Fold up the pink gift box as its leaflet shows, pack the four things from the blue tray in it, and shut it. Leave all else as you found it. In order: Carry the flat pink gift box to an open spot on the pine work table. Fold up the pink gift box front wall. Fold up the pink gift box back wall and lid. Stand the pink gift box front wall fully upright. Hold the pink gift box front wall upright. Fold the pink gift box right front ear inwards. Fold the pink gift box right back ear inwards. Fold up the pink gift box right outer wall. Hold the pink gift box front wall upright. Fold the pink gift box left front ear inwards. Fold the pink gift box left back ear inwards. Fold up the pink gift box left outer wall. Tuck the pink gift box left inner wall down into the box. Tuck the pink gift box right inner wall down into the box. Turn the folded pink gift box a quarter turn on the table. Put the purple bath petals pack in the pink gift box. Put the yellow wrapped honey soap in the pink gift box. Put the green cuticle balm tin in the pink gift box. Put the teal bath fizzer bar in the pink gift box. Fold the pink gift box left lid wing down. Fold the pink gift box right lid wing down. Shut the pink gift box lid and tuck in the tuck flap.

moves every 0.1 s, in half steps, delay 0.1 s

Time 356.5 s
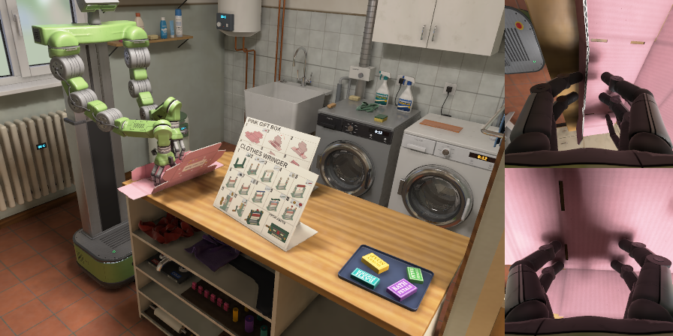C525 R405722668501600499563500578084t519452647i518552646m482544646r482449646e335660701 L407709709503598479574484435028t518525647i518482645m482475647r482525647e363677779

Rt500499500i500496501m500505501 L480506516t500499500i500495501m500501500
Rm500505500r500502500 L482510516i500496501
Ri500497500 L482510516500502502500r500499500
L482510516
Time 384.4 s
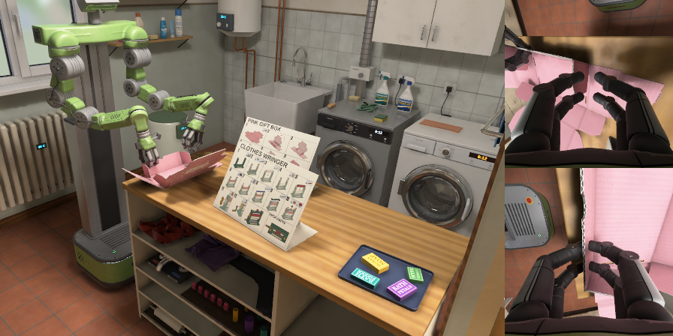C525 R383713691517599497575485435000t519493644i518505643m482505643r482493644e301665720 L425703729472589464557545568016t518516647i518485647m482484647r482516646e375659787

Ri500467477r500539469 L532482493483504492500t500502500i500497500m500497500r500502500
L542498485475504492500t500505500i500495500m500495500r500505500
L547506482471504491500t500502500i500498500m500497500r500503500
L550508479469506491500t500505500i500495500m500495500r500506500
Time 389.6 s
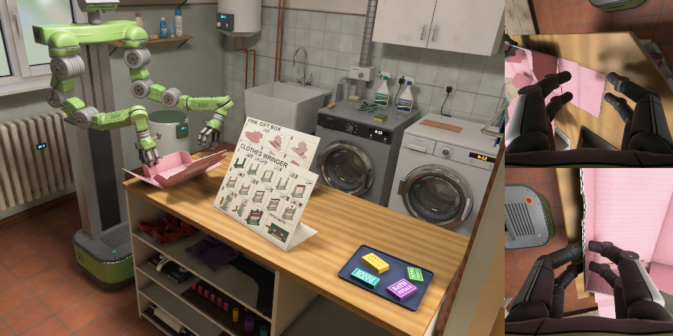C525 R383713691517599497575485435000t519493644i518505643m482505643r482493644e301665720 L444710749464582455552558563053t518534647i518466647m482466647r482534647e391657793

hold
Ri500467478r500539467
R498502502 L498502500
R500492500 L499510494500502500500
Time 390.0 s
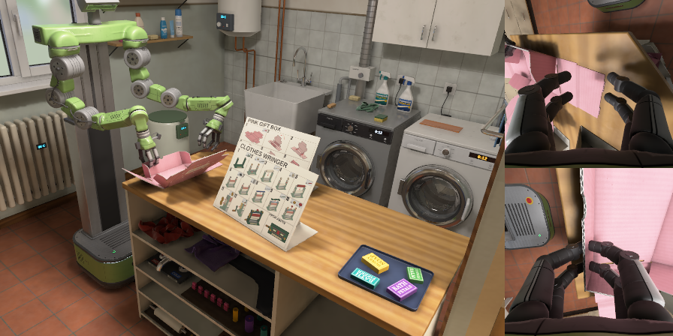C525 R383713691517599497575485435000t519493644i518505643m482505643r482493644e301665720 L443710749464582456552557563053t518534647i518466647m482466647r482534647e391657793

R500482500 L503518488
R500472498 L503522486500504500500
R500470498 L503522488500504500500
R500468498 L503520488500504500500
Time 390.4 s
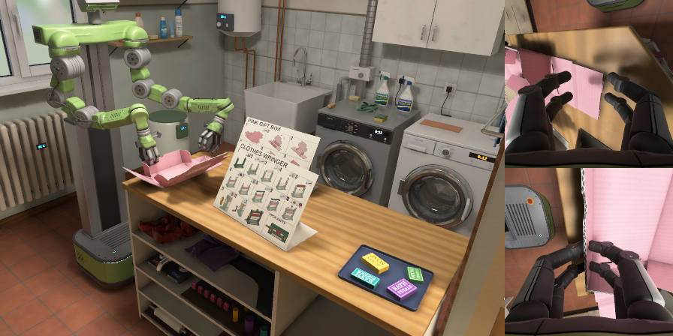C525 R383710691517599497575486435000t519493644i518505643m482505644r482493644e302663719 L444714747462582457553557562053t518534647i518466647m482466647r482534647e393658792

R498472500 L499520485500504500500
R498482500 L487510477498502502500
L473500467493500505500
R498498500 L468488462490500508500
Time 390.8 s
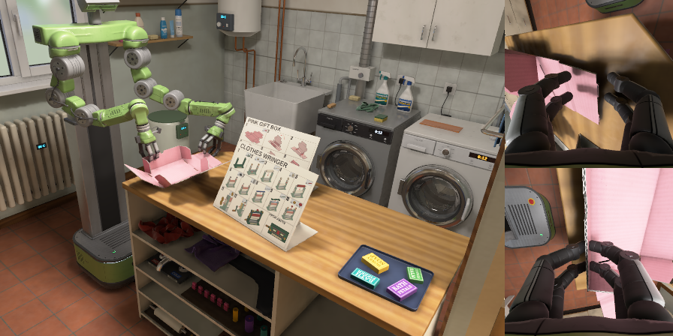C525 R383705691516599498575486435000t519493643i518505643m482505644r482493644e302662719 L443717743460581456554559560053t518534647i518466647m482466647r482534647e393659790

R498500500e502498498 L472478461487500511500e500502492
R496510501 L479466458487500511500
R496522501 L482460453490500508500
R495528503 L479458446500500500500
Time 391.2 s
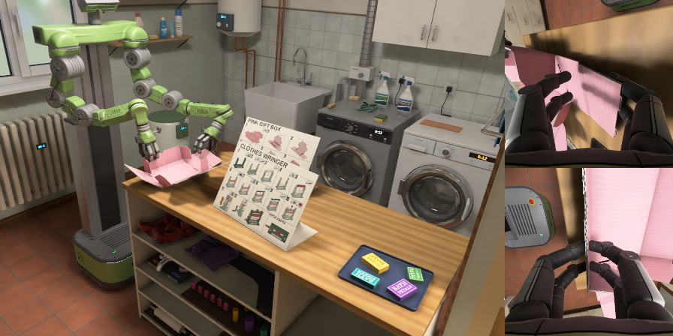C525 R383706691517599498575486435000t519493643i518505643m482505644r482493644e302662719 L439714736455575451550567556053t518534647i518466647m482466647r482534647e393659789

R495528503 L476466441510500490500
R493528503 L474472435518500484500
R493526503t500522485i500466476r500539468 L472480432521500478500
R496516501 L473492437526500477500r500498500
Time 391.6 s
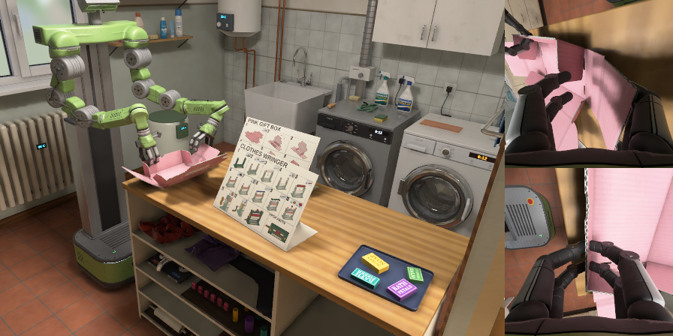C525 R383712691517599497574486435000t519494643i518506644m482505644r482493644e301664720 L434706722461581457554558561054t518535647i518466647m482466647r482535647e388657781

R498506502 L474500443526500475500t500498499r500498500
R498506502500498502500 L474506451526500475500r500498500
L473508457526500475500t500498499
L473504463526500475500
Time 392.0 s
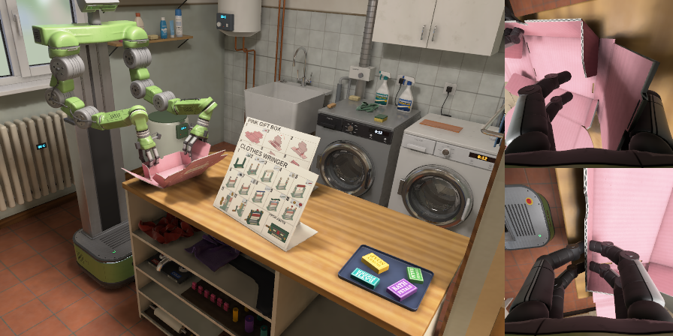C525 R383713691517599497574485435000t519494643i518506643m482505643r482493644e301664720 L430707711476594474563535569053t518535646i518466647m482466647r482534647e383657773

L474502470526500475500t500498500
L474500471526500475500r500498499
L477498476523500479500
L493482494
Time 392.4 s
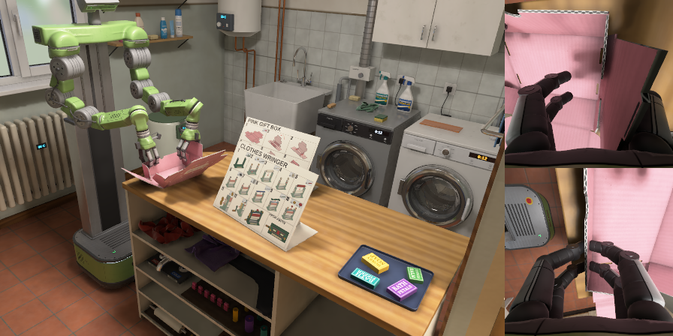C525 R383713691517599497574485435000t519493643i518506643m482505643r482493644e301665720 L425708705493599492567510574053t518535646i518466647m482466647r482534647e378656766

L513464515498500502500t500497500
L526454530490500510500
L529456535489500512500
L530464538490500510500r500500501
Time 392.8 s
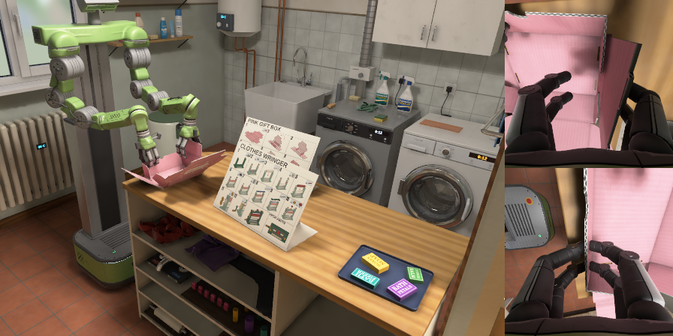C525 R383713691517599497574485435000t519493643i518506643m482505643r482493644e301664720 L428701708492599491566512574052t518533647i518466647m482466647r482533646e380653769

L532468538492500506500r500501501
L531458536494500507500
L528440531495500505500
L516430520
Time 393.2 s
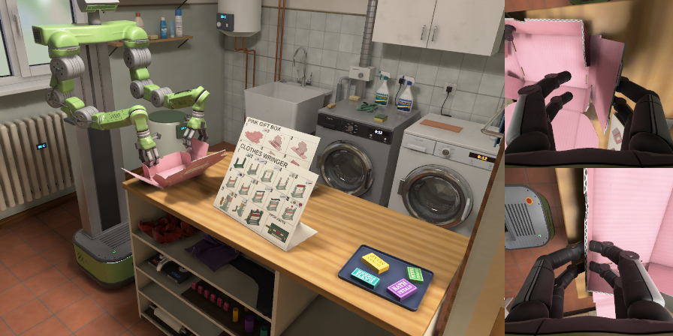C525 R383713691517599497574485435000t519493643i518506643m482505643r482493644e301665720 L433694715487598486566519573052t518533647i518466647m482466647r482534647e383650772

L503434507t500501500
L498456500
hold
hold
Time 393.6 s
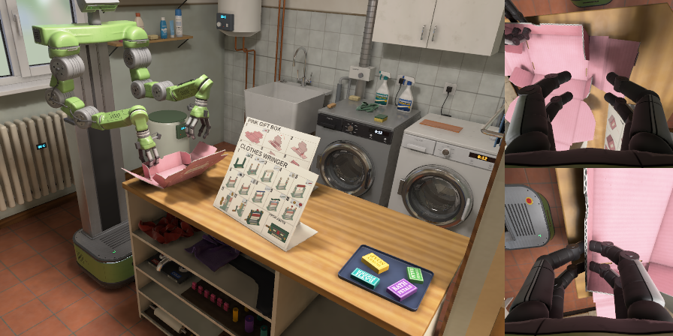C525 R383713691517599497574485435000t519493643i518506643m482505643r482493644e301665720 L435682717487598484565521573052t518533647i518466647m482466647r482534647e385642772

hold
hold
Rt500520487i500468479m500469479r500537470 L511518480510502502500t500499500i500501500m500501500r500499500
Rt500517490i500472483m500473483r500534475 L522538458522504503500t500495499i500507499m500507499r500493499
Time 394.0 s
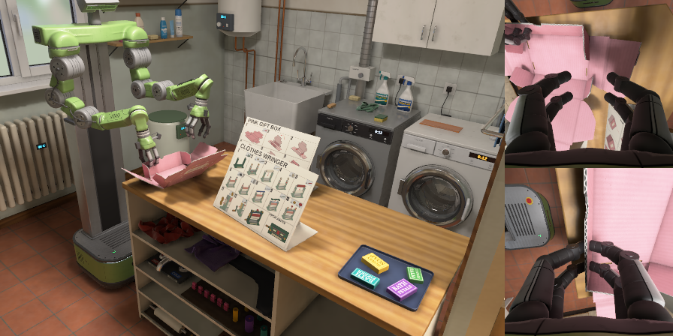C525 R382713692517599497574485435000t519493643i518506643m482505644r482493644e301665720 L436683716486598487566519573052t518534647i518466647m482466647r482534647e387641770

Rt500515491i499475485m499475485r500532477 L530550439528504502500t500498500i500503500m500503500r500497500
Rt500513493i499478488m499478488r500529480 L533552438531504501500t500497499i500504499m500504499r500496499
Rt500513494i499479489m499480489r500528481 L527556445527502498500t500499500i500501500m500501500r500499500
Rt500512494i499480490m499481490r500528482 L520558457521502499500t500498500i500504500m500504500r500496500
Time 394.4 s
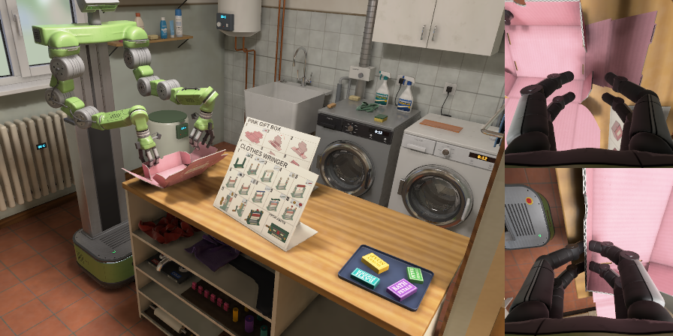C525 R383713691517599497575485435000t519492644i518505643m482505644r482492644e301664720 L443694704483598508567505574044t518530646i518471646m482470646r482529646e397634753

Ri499481490r500527482 L512564472513502497500t500493499i500511498m500511498r500489498
Rt500512494m499482491r500527483 L507568489t500497500i500503500m500503500r500497500e514492474
L495564493t500497501i500502501m500502501r500498501
Rt500511494i499482491r500526483 L488544489t500498500i500504500m500504500r500496500
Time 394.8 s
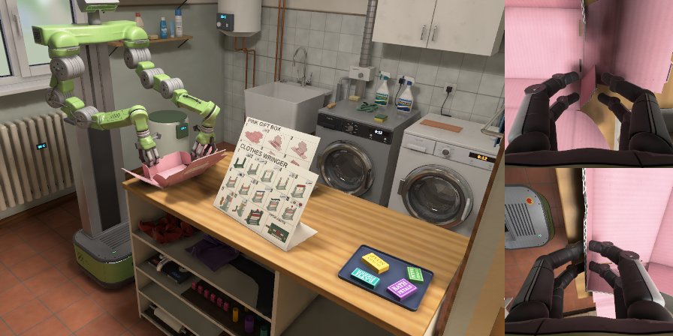C525 R383713692517599497575485435000t519492644i518506644m482505644r482492644e301664720 L444706701484598515568500573033t518526646i518477646m482476646r482523646e401631747

L482524481t500499500i500501500m500501500r500499500
L478512479t500499500i500501500m500501500r500499500
L482504481t500494499i500507498m500507498r500493498
L491502494t500487496i500517494m500517494r500483494
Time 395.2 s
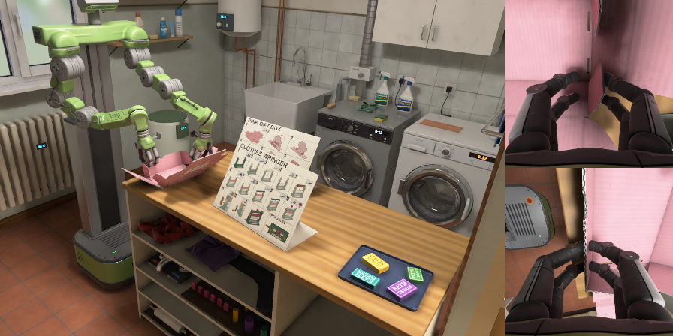C525 R383713692517599497575485435000t519492644i518506644m482505644r482492644e301665720 L441711697485598514568500573028t518523646i518479646m482479646r482520646e400631743

Lt500487495i500518493m500518493r500482493
Lt500486495i500519492m500519492r500479491
L499498504t500495499i500509497m500508498r500489496
Rt500511495m499483492r500526484 L499498506t500494498i500510495m500509496r500485493
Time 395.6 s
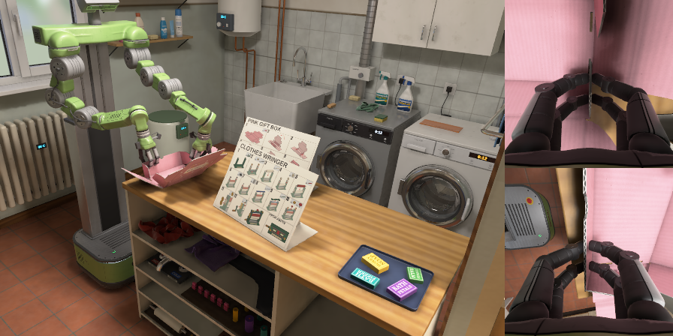C525 R383713692517599497575486435000t519492644i518506644m482505644r482492644e301665720 L441711697485598514568500573000t518509642i518494641m482495640r482509642e400631743

L499498506i500510495m500510495
L499498506
hold
L501498504
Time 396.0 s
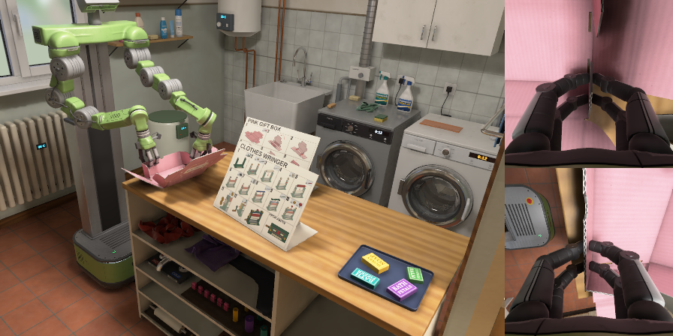C525 R383713692517599497574486435000t519492644i518506644m482505644r482492644e301665720 L441711697485598514568500573000t518510642i518495641m482495641r482509642e400632744

L501498504
hold
L497500503498500498500m500511494
L492500506494500492500e476564525
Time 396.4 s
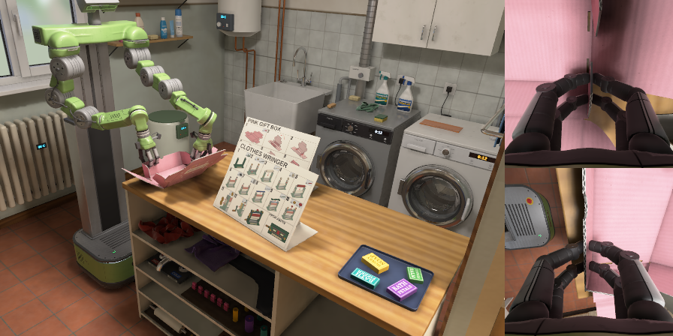C525 R383713692517599497575486435000t519492644i518506644m482505644r482492644e301664720 L442711697485598514568500573000t518510642i518495641m482494641r482508642e400632744

Re504508499 L489502512488500489500i500509496r500487494
L487502513487500487500
L484504515485500484500
L482506516482500480500
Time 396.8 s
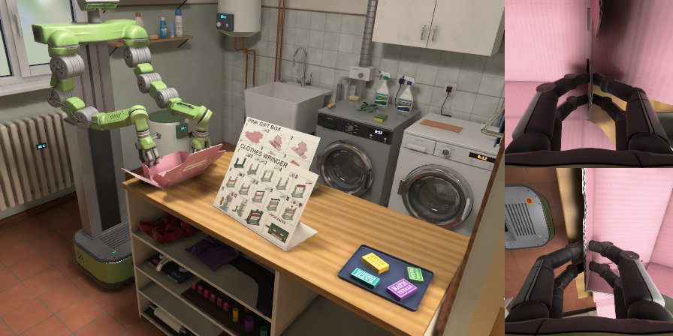C525 R383713692517599497575486435000t519492644i518506644m482505644r482492644e301665720 L440712699495600505568500573000t518510642i518495641m482494641r482508642e391649753

L482508516479500477500
Rt500510495i500484492m500484492r500525485 L482510516479500477500m500511495
R498506502t500509495i500486493m500486493r500523486 L482512516478500479500
R497504503t500507497i500489495m500489495r500518490 L482514516480500479500
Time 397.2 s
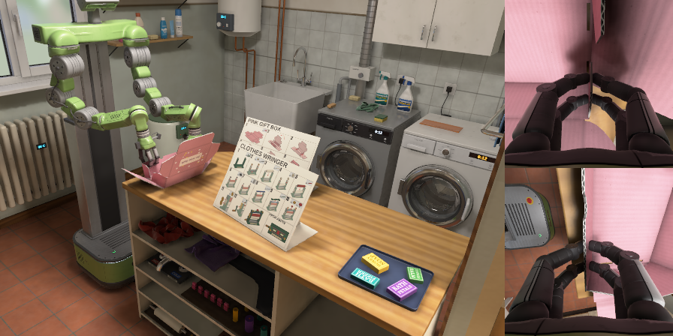C525 R382713692517599497575486435000t519492644i518506644m482505644r482492644e301665720 L437713702511599489568500573000t518510642i518495641m482495640r482509642e379664765

R495504503t500503499i500496498m500496498r500507497 L482516514480500479500
R495504503500500500500t500499500i500501500m500501500r500499500 L482518514481500477500i500510495
R495502505t500499500r500499500 L482520514479500477500
Rt500500499r500501499 L482522514480500479500
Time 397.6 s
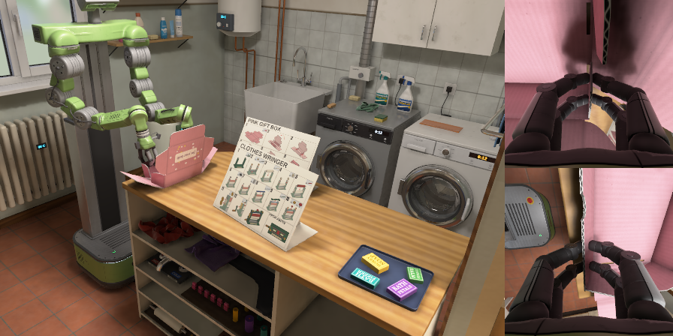C525 R382713692517599497575486435000t519490645i518507644m482507644r482490644e300665720 L435715704526594476568500573000t518510642i518495641m482495640r482509642e371672774

R497498503r500500499 L488518509489500487500
R497496503t500499500i500502500m500501500r500499500
R492482506t500491501i500512501m500512501r500491501 L497510503500502500500
R488466509t500493502i500508502m500510502r500494502
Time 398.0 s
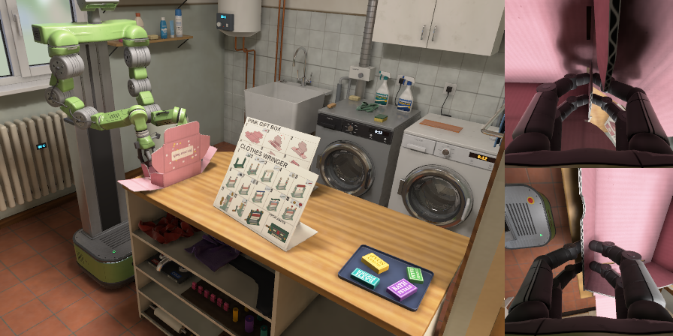C525 R381712693517599497575486435007t519487645i518510644m482510644r482487645e299665720 L434716705534589469568500573000t518510642i518495641m482495640r482508642e364677782

R482448516t500491501i500511502m500512501r500490501
R481436518500498500500t500496501i500505502m500505501r500496501 Li500509495
R489442502498478502500t500494501i500507501m500507501r500494501
R499460479497454505500t500497501m500504501
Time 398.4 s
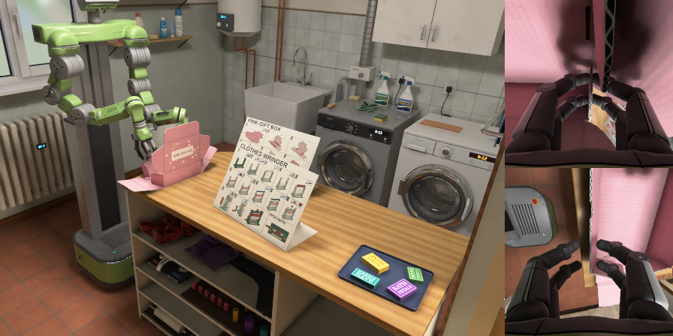C525 R378702696517598497576485437024t519479646i518520646m482520646r482480646e297662721 L434716705534589468568500573000t518510642i518495641m482495640r482508642e364677782

R509480461496436507500t500496500i500505500m500505500r500495500
R515492452494428509500t500499500m500502500r500498500 Lr500487494
R515496450494426509500t500498500i500503500m500503500r500497500
R515496452494426507500t500498500
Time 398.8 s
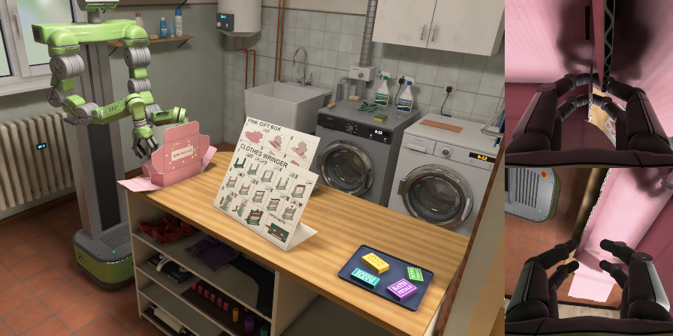C525 R380698686511599501598489484034t519475647i518525646m482525646r482475646e306659716 L434716705534589468568500573000t518510642i518495641m482495640r482508642e364677782

R515496452494426507500t500497500i500502500m500502500r500497500
R517496453494426507500i500502500m500502500
R517496453494426507500i500502500m500502500r500498500e546500467 Le503500497
R515498452494426507500t500498500i500502500m500502500r500498500
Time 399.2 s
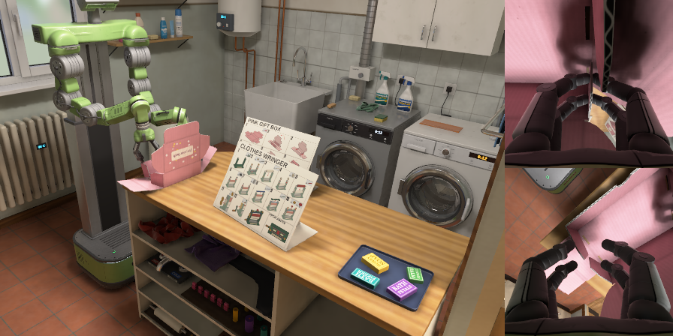C525 R383698678506600502595494531039t519472647i518527647m482527646r482473646e313658711 L434716705534589468568500573000t518510642i518495641m482495640r482508642e364677782

R515496454494430507500
R514496458494436507500
R508498473495458503500
hold
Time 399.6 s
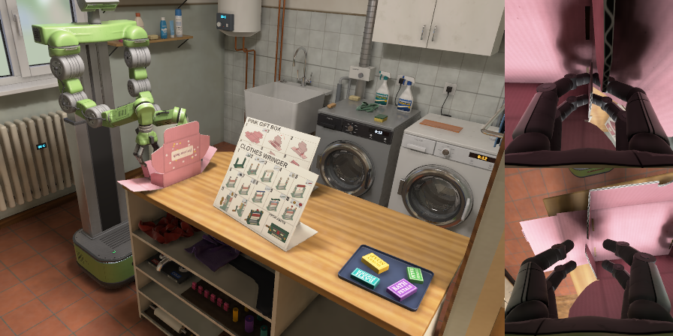C525 R386697668500600501570500571042t519471647i518529647m482529647r482471646e321657705 L434716705534589468568500573000t518510642i518495641m482495640r482508642e364677782

R500498502
Lr500488495
hold
Lt500493497
R500512500t500501500r500501500 Lt500495497i500508495m500509496r500489495
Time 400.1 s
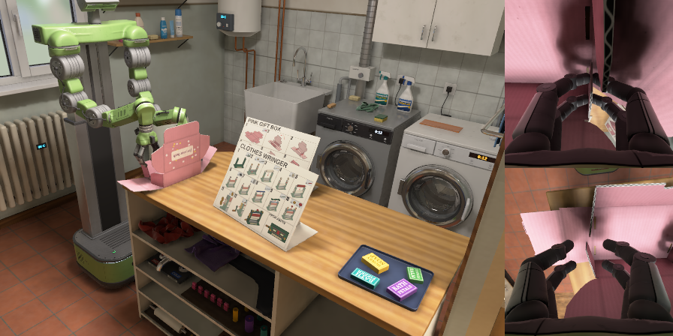C525 R386697668500600500568500574042t519471647i518529647m482529647r482471646e322657704 L434716705534589468568500573000t518510642i518495641m482495640r482508642e364677782

R500538500 Li500507496m500507497r500490496
R500560498500498502500t500502500i500498500m500498500r500502500 Lt500496498i500506497r500491497
R500566498t500506498i500491498m500491498r500508498 Li500505497m500506498r500492497
R502556500t500503500i500496500m500496500r500503500 Lt500497498
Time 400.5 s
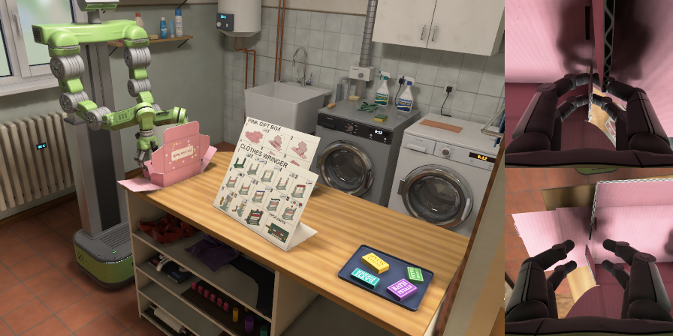C525 R387704667500600500567500574041t519472647i518529647m482528647r482472646e322661704 L434716705534589468568500573000t518510642i518495641m482495640r482509642e364677782

R505540505t500504499i500495499m500495499r500505499 Lr500493497
R509522512t500500501i500501501m500501501r500499501 Lt500497499i500505498m500505498
R514508520t500501500i500498500m500498500r500502500 Li500504498
R514502520t500505499i500492498m500492498r500508498 Lr500493498
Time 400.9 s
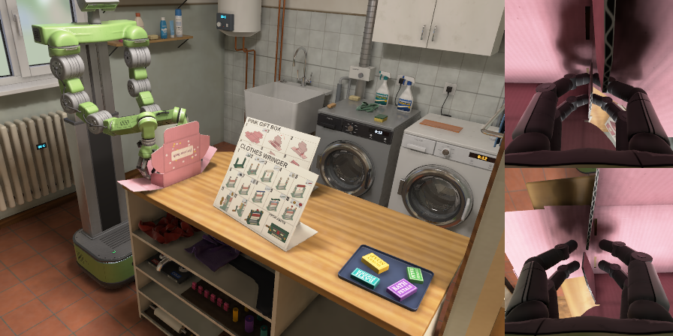C525 R388713668499600500567501574030t519476646i518523646m482523646r482477646e322665705 L434716705534589468568500573000t518510642i518495641m482494641r482509642e364677782

R511498515t500503500i500498500m500498500r500499500
Rt500502500i500497500m500497500r500503500
R500498500t500507498i500490497m500491497r500510497
R497500497t500513495i500482493m500482493r500520493
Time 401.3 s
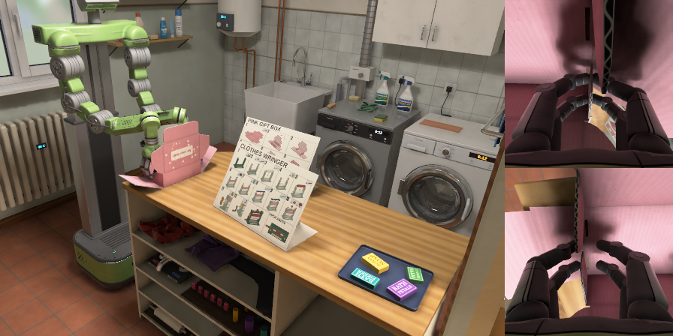C525 R390714671499600500567501574023t519479646i518519646m482519645r482479646e323664706 L434716705533589468568500573000t518510642i518495641m482494640r482509642e364677782

Rt500513495i500482493m500482493r500519493
R496498499t500510497i500488496m500488496r500514495
R497498497m500490497
R497498497
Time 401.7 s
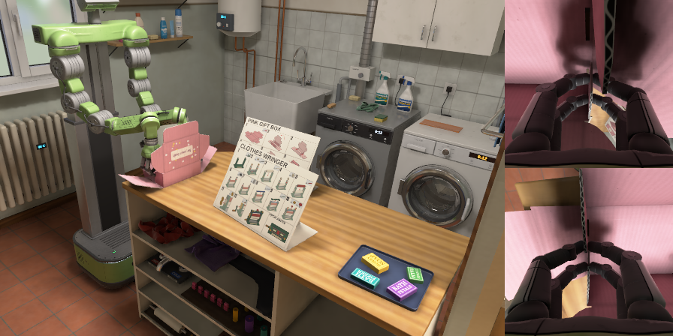C525 R390714671499600500567501574000t519490643i518505641m482507641r482492642e323665706 L434716705533589469568500573000t518510642i518495641m482494640r482509642e364677782

R497498497i500492497r500511496
R497500497
R497500497r500511495
R496500499m500490495 L498506500
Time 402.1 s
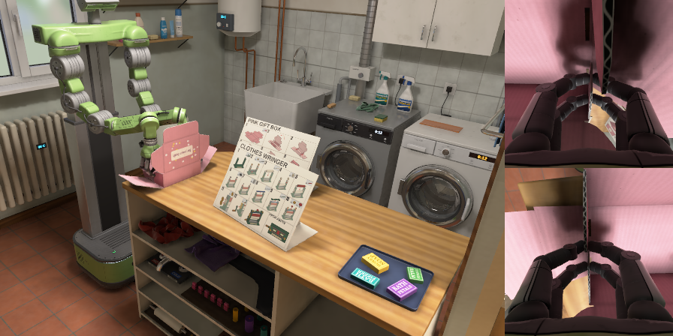C525 R389714670500600500567500574000t519490643i518505642m482507642r482492643e322665705 L434716705533589469568500573000t518510642i518495641m482494640r482509642e364677782

hold
L498504500
L498502502
Lm500504499r500494498
L500500500500500500500i500503499
Lt500498499i500502499m500502499r500497499
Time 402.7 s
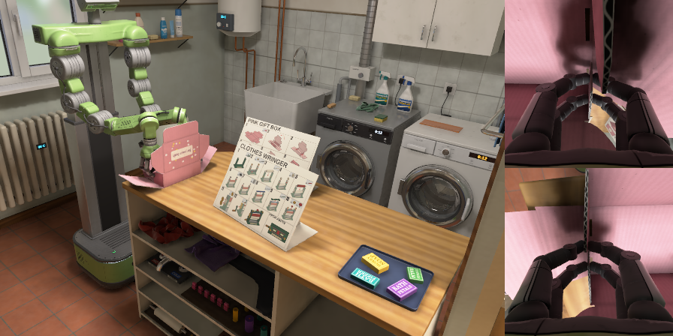C525 R389714669499600500567501574000t519490643i518505642m482506642r482492643e322665705 L434716705533589469568500573000t518510642i518494641m482494641r482509643e364677782

L498498502t500499500i500501500m500501500r500499500
L494486507t500501500i500499500m500499500r500501500
L485462513t500502500i500499500m500499500r500501500
L478438524501500506500t500500499i500500499m500501499
L472420535504502517500t500500499i500499500m500500499
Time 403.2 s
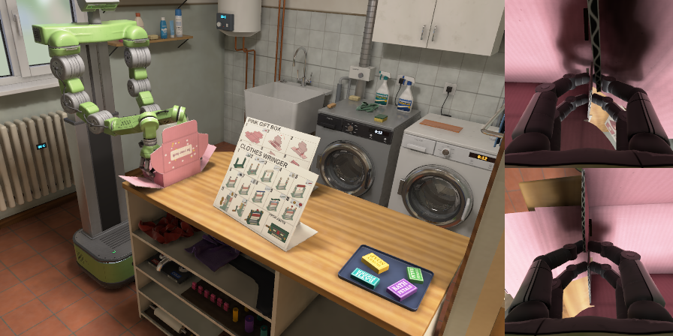C525 R389714669499600500567501574000t519490643i518505642m482506642r482492643e322665705 L432711707533589469568500573003t518512643i518493642m482492641r482511643e363677783

Ri500493497 L469416544507504530500t500504500i500495500m500496500r500504500
L472422549512504546500t500509503i500487503m500488504r500510502
L484432554514506555500t500509504i500487504m500487505r500511503
L499444557510506554500t500510503i500485504m500486504r500512503
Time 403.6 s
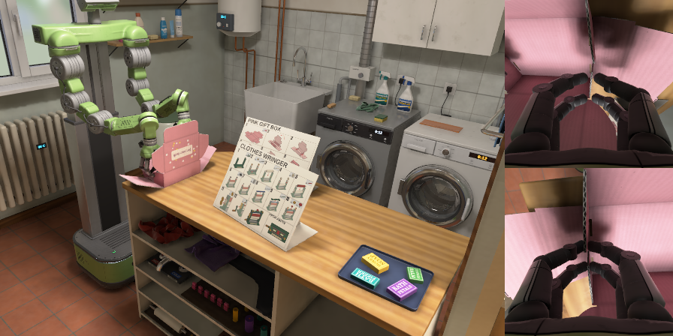C525 R389714670500600500567501574000t519490643i518505642m482506642r482492643e322665705 L426697715515595472568511572012t518516643i518488642m482488642r482514644e367670782

L518462564502506548500m500490502
L541484573489506541500t500508500i500491501m500490501r500508500
L563506582480504532500t500504501i500495501m500495501r500505501
L581522586474502525500t500506500i500493500m500493500r500507500
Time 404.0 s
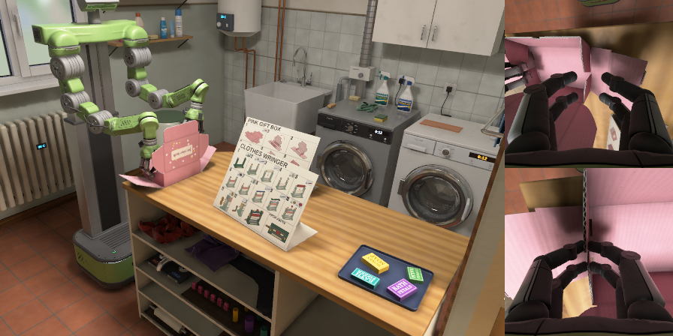C525 R389714669500600500567500574000t519490643i518505642m482506642r482492643e322665705 L428689727481594473565533569037t518527646i518474646m482474646r482526646e378655783

Re502502498 L581528578473502519500i500495500m500495500e563474537
L567524565477500513500t500505500i500495500m500495500r500505500
L544514543484500507500
L518506520493500503500
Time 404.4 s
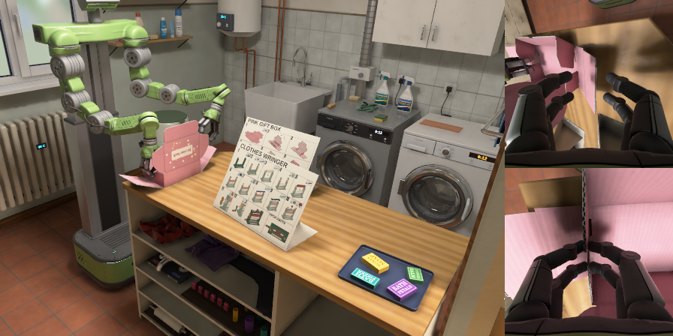C525 R389714670499600500567501574000t519490643i518505642m482506642r482492643e322665705 L445694744466583455558556559051t518534646i518467646m482467646r482533647e393650791

L503500505
hold
hold
L496498499
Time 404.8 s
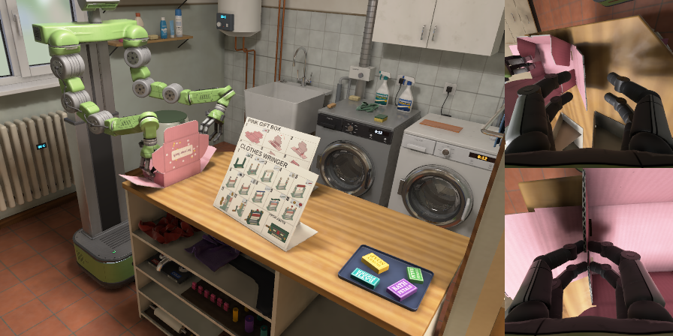C525 R389714670500600500567501574000t519490643i518505642m482506642r482492643e322665705 L447695745465582454558557558053t518535647i518466646m482466646r482534647e393650792

L498500502
Rt500505498i500495497m500491496r500509495 L499520512500498498500
Rt500504499i500495498m500492497r500508496 L500544527503494495500
Ri500496498 L498558528506494493500
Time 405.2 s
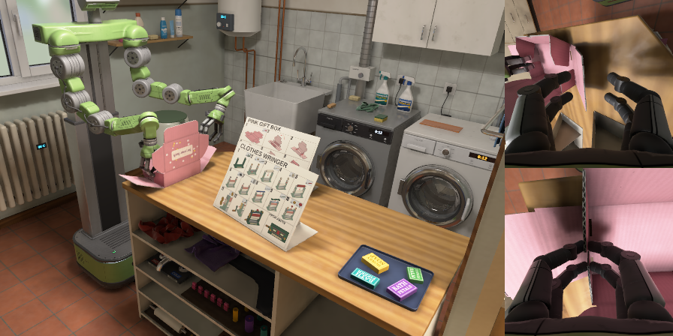C525 R389714670499600500567501574000t519490644i518505642m482506642r482492643e322665705 L447698747466582454558557559053t518535647i518466646m482466646r482534647e392653793

Rm500493497r500508497 L492558517506494493500
L482540496503496497500
Rt500503499r500507497 L472520477498498502500
R498504500499498496500i500496499 L469490466495500505500
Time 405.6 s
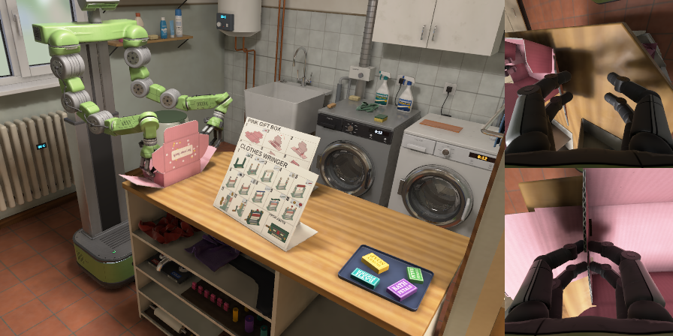C525 R389714670499600500567501574000t519490644i518505642m482507642r482492643e322665705 L446708749470584455557553562053t518535647i518466646m482466646r482534647e389659794

R500508498495498493500m500494497 L466474461495500505500
R500512498494498492500 L466464459495500503500
R501516496494496492500i500496498 L466468461
R503518497494496492500 L469476464
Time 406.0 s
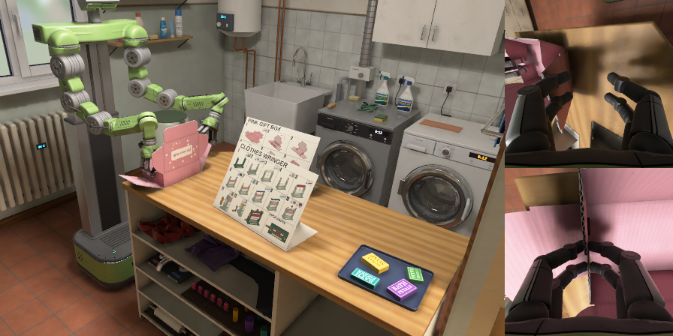C525 R390714669503600497566500575000t519490644i518505643m482507642r482492643e321667706 L440704742468582452556557561053t518535647i518466646m482466646r482534647e385658792

R503518497494498492500 L473484467
R502518498494498492500 L472488469
R502516498494498492500r500506498 L472492469m500499501
R500516500492500492500m500494498 L472494469
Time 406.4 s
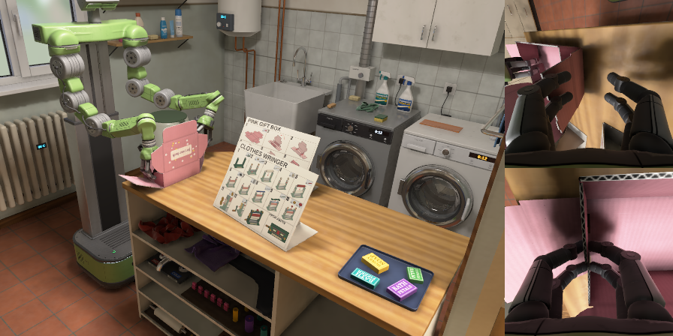C525 R391717669509599492564500577000t519490644i518505642m482507642r482492642e317671709 L433700734468582452556557560053t518535647i518466646m482466646r482534647e380658790

R500518500492500492500t500503498 L472496469
R502518500494500490500 L472498469
R502518500495500493500 L474500470
R500514500497500495500 L482500480
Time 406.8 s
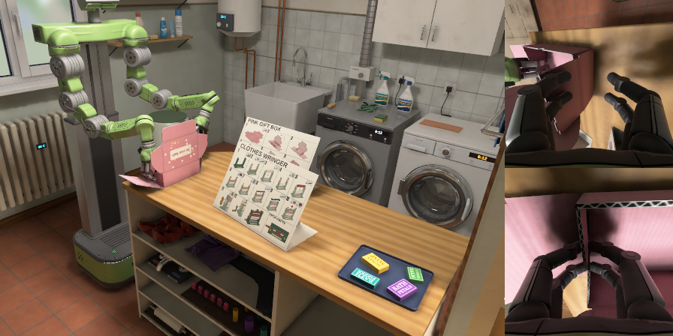C525 R392719669515598487564500576000t519490644i518505642m482507642r482492643e315673710 L428699729468582452556557560053t518535647i518466646m482465647r482534647e378659789

Ri500497499
hold
Lm500499499
hold
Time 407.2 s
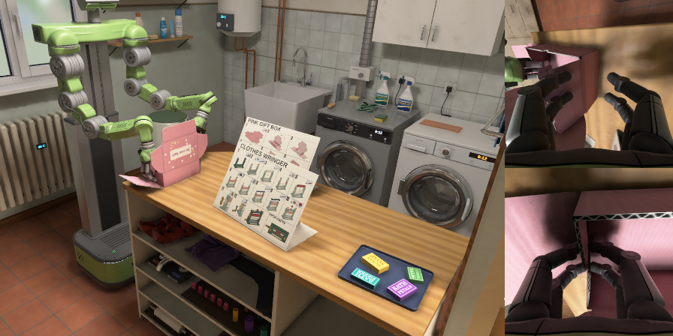C525 R392720669517597485564500576000t519490643i518505642m482507642r482492643e313674711 L426700726468581452555558560053t518535647i518466646m482466646r482534647e377659788

R498508500
L498500498
hold
Li500499501m500500501
hold
Li500498501
hold
Rt500510496i500487494m500485493r500516493 Li500498500
Rt500520489i500475483m500472482r500528482
Rt500522487i500471479m500469478r500532478
R498510500m500469478
R498510502 L490502491500500500500
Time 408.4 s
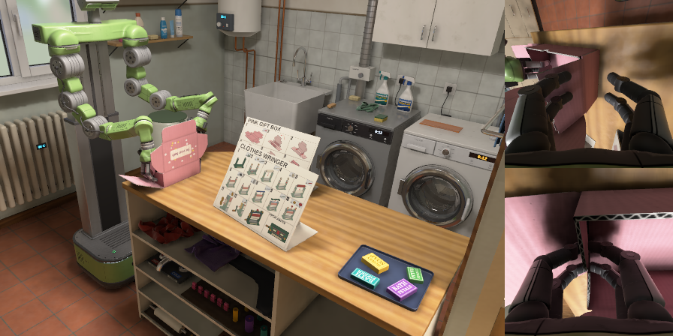C525 R392720668517597485564500576000t519492643i518504641m482505641r482493642e313674711 L426700726468581452556558560053t518535647i518466647m482466647r482534647e377659788

L475508476495500503500i500498500
L463518463495500505500
L460526458
L464530461502498498500
